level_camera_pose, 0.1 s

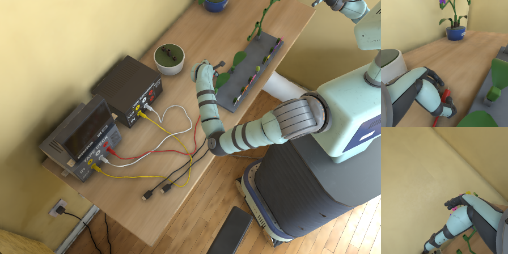R 439 857 992, -92 -12 -37, -35 -19 92, 81, tips 13 -10 103, 18 89 104, 3 90 105. L 105 1169 872, 57 80 20, 49 -13 -86, 18, tips 14 -18 91, 14 -60 91, 5 -36 62. Base. Camera 1182, 0 89 45, 100 0 0
R610714498408488463465481592081t500500500i500500500m500500500 L526792468557580520549487414018t500500500i500500500m500500500 B500500500

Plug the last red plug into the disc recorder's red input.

L527794469556580520549488414018
